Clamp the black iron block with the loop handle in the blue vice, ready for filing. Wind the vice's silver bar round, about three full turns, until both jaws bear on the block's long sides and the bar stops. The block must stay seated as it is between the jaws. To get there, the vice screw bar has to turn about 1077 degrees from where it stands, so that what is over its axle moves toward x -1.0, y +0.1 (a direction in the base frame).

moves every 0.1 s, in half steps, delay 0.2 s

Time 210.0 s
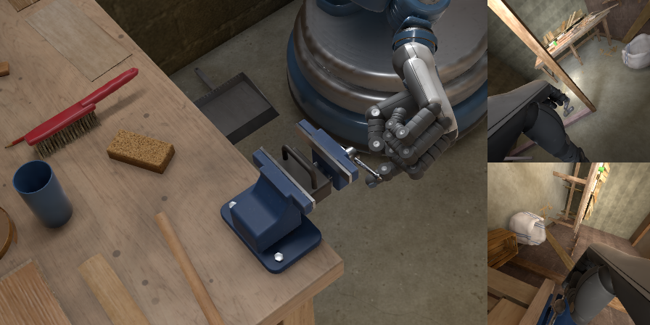C554 R520721395429535439565500424000t530562614i525568677m509562606r486557594l468555585e456649507 L624681503500600501436500577136t521516675i530352677m506351678r482350673l460353646e616683617

Ri499500500
R500474500496500500500i499498499
hold
Ri499498499
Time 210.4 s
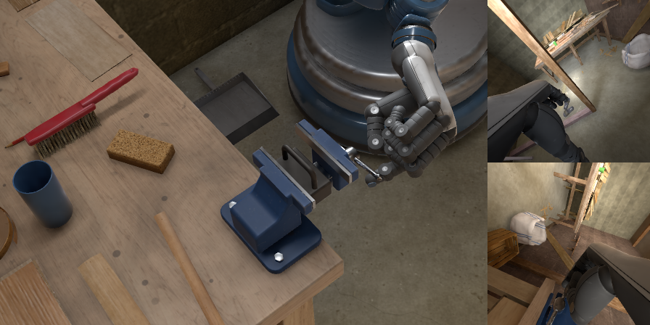C554 R520721396429536439565501424000t530562614i525570677m509562606r486557594l468555585e456649507 L624681503500600501436500577136t521516675i530352677m506351678r482350673l460353646e616683617

Ri498500500
R500470498i498501500
Ri498500500
R500466498i499496499
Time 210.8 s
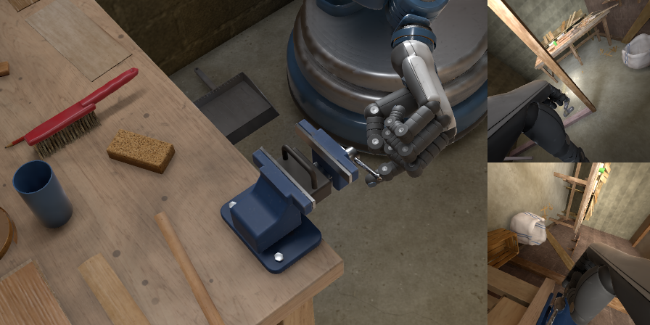C554 R520721396429535439566501425000t530562614i524571678m509562606r486557594l468555585e456648507 L624681503500600501436500577136t521516675i530352677m506351678r482350673l460353646e616683617

R500464498i499496498
R500462498i500495498
hold
R500458498i500492498
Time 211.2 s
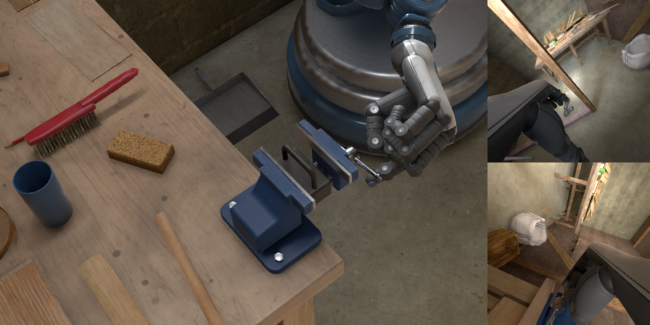C554 R520721396429536439566501425000t530562614i524571678m509562606r486557594l468555585e455648507 L624681503500600501436500577136t521516675i530352677m506351678r482350673l460353646e616683617

Ri500491497
R500458496i499494498
Ri500492497
Ri500492497
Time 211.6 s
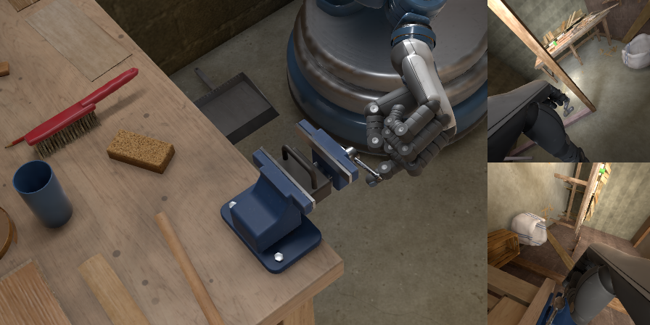C554 R520721396429536439566502425000t530562614i524571678m509562606r486557594l468555585e455648507 L624681503500600501436499577136t521516675i530352677m506351678r482350673l460353646e616683617

hold
R500458496
hold
R500456496i501491497
Ri501490497
hold
R500456498i501488496
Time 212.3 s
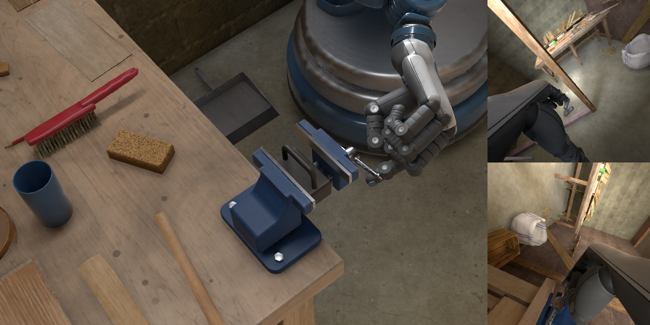C554 R520721396429536439566502425000t530562614i524571678m509562606r486557594l468555585e455648507 L624681503500600501436499577136t521516675i530352677m506351678r482350673l460353646e616683618

hold
Ri501487495
R498456498i501487495
hold
R498454500
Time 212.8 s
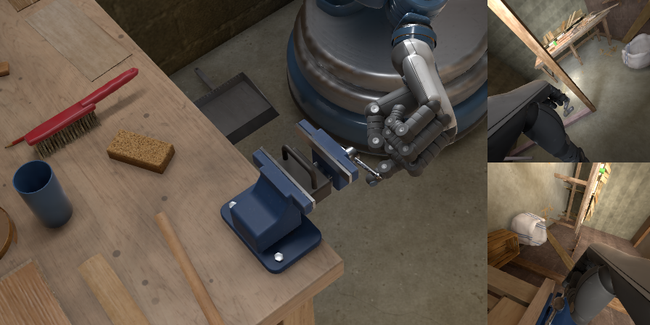C554 R520721396429536439566502425000t530562614i524570677m509562606r486557594l468555585e455648507 L624681502500600501436499577136t521516675i530352677m506351678r482350673l460353646e616683618

Ri501489496
hold
hold
Ri501488495
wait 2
Ri501489496
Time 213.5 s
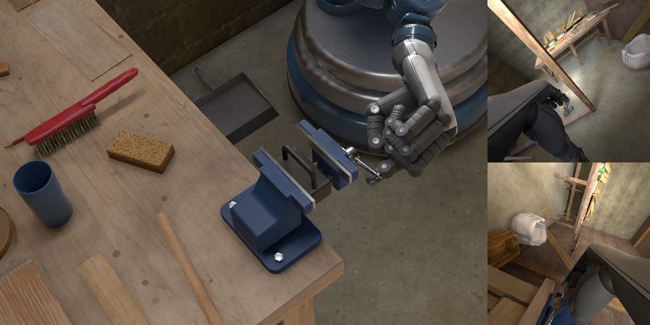C554 R520721396429536439566501425000t530562614i524570677m509562606r486557594l468555585e455648507 L624681503500600501436499577136t521516675i530352677m506351678r482350673l460353646e616683618

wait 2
Ri501488496
hold
Ri502487495
Ri502486495
R498456498i502485494
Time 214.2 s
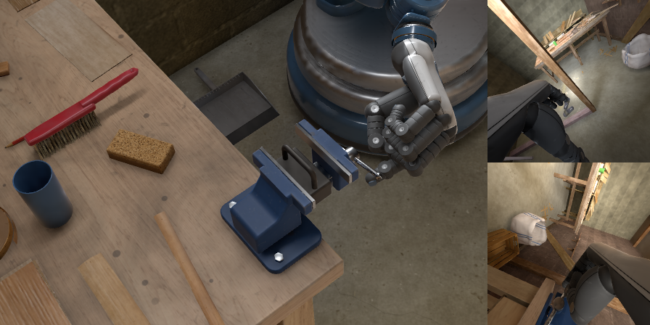C554 R520720396429536439566501425000t530562614i524570678m509562606r486557594l468555585e455648507 L624681503500600501436499577136t521516675i530352677m506351678r482350673l460353646e616683618

Ri502484494
hold
hold
hold
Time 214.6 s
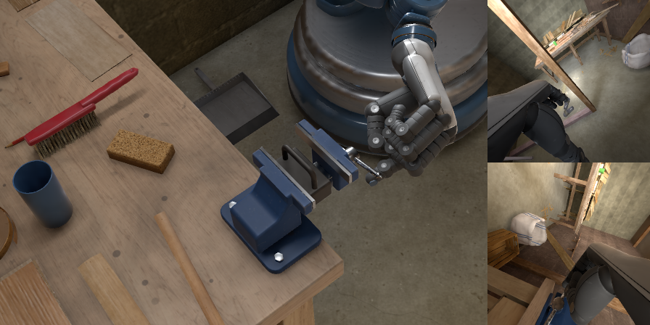C554 R520720396429536439566501425000t530562614i524569677m509562606r486557594l468555585e455648507 L624681502500600501436499577136t521516675i530352677m506351678r482350673l460353646e616683618

Ri502486494
hold
Ri502485494
R498458500i503484493
R498462500i503483493
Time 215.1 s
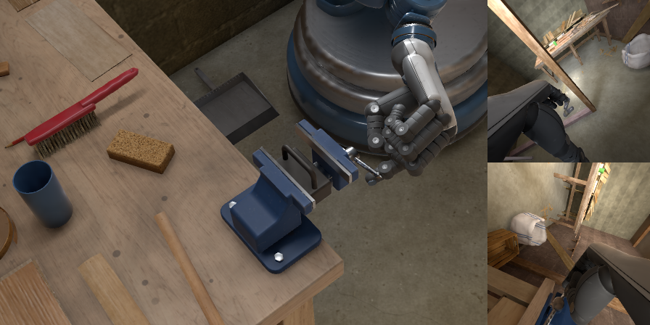C554 R520720396429536439566501425000t530562614i524569677m509562606r486557594l468555585e455648507 L624681503500600501436499577136t521516675i530352677m506351678r482350673l460353646e616683618

R500478496
R501500494i503483493
R502514496i503484493
R504526502
R522524514
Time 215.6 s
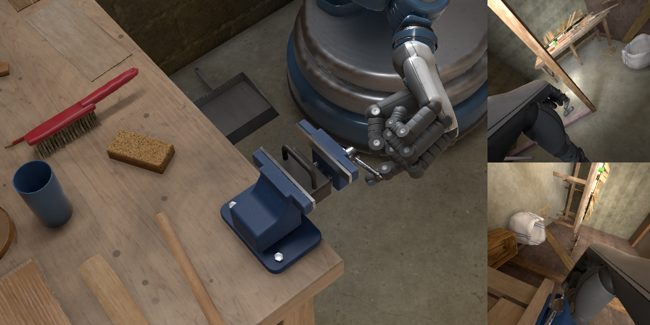C554 R520720395429534439565500424000t530562614i526563675m509562606r486557594l468555585e457649507 L624681503500600501436500577136t521516675i530352677m506351678r482350673l460353646e616683618

R537512524i498506503 L500500498
R537502526500500504500i498508504 L502498500
R524498520499502510500i499507503
R515496527498502516500i499505502e522516498 L498494504
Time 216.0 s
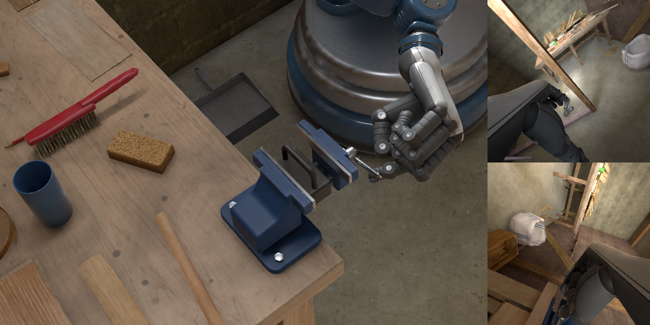C554 R524725397429534438565500424000t530562614i527556672m509562606r486557594l468555585e461654509 L624681503500600501436500577136t521516675i530352677m506351678r482350673l460353646e615683617

R512496537497502525500i499503501e524518499
R503496546495504531500e523520506 L498496502
R491496549496506535500i499503501
R483494546495504533500
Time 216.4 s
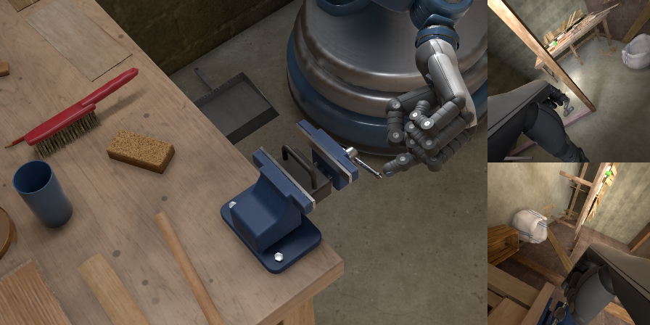C554 R528724402425525439564506424000t530562614i525565676m509562606r486557594l468555585e465657509 L624681503500600500436500577136t521516675i530352677m506351678r482350673l460353646e615683617

R478494539495504529500
R481496526496504523500
R488496515498504514500
R495494507
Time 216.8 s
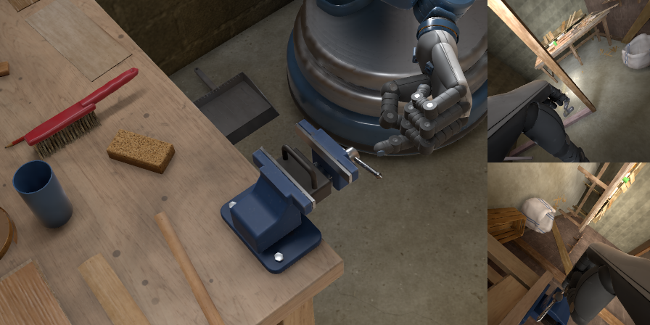C554 R525723411420505440560518422000t530562614i524568677m509562606r486557594l468555585e467660512 L624681503500600501436500577136t521516675i530352677m506351678r482350673l460353646e615683617

R498496504
hold
hold
Rt500501503i499504501
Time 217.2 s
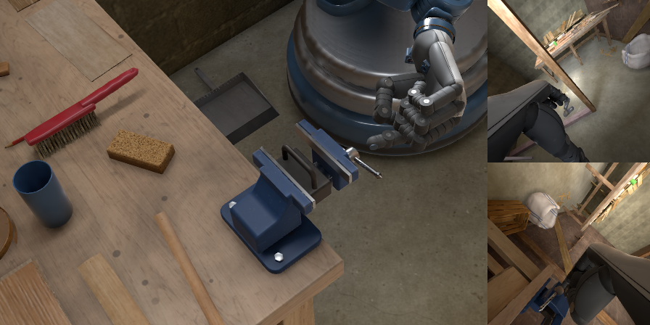C554 R523723413419500441558521421000t530562614i524568677m509562606r486557594l468555585e467660512 L624681503500600501436500577136t521516675i530352677m506351678r482350673l460353646e615683617

Rt499498525i497524505
Rt496474554i496550505
Rt492442558i497566501l501500500
Rt494428534i500560495
Rt497451509l501500500
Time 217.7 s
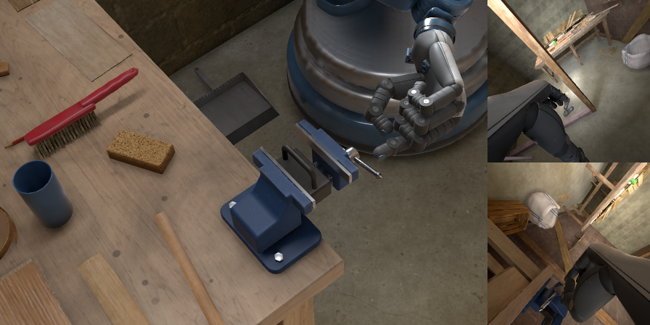C554 R523723413419500441557520421008t527551656i521599683m509562606r486557594l468555585e467660512 L624681503500600500436500577136t521516675i530352677m506351678r482350673l460353646e615683617

Rt500476498l501500500
Rt499491498
hold
Rt499504501i499497501
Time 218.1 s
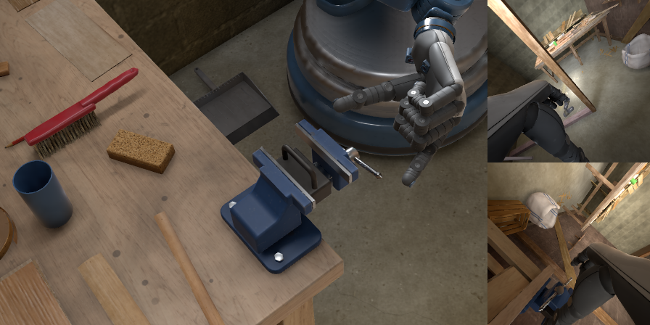C554 R523723413419500441557520421096t522488676i522647677m509562606r486557594l469555585e467660512 L624681503500600500436500577136t521516675i530352677m506351678r482350673l460353646e615683617

Rt500508501i500494501
R498496502t500511501i500491501
R496496500t500511500i500491501
R496496498t500510500i500491500
